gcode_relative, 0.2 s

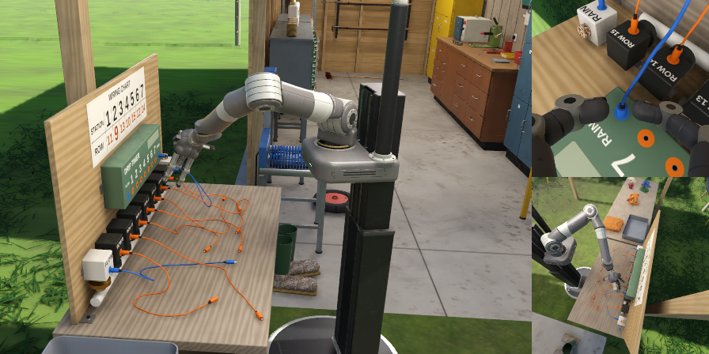R 631 -278 282, 45 -68 -57, 16 69 -71, 22, tips 0 -23 158, 30 125 157, 0 22 160, -30 125 157. Base. Camera 589 1739 1005, -15 -91 -38, -99 15 3

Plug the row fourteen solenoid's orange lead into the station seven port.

G91 G1 X-37.1 Y8.1 Z6.9 A0.0 B0.0 C0.0 S21.8
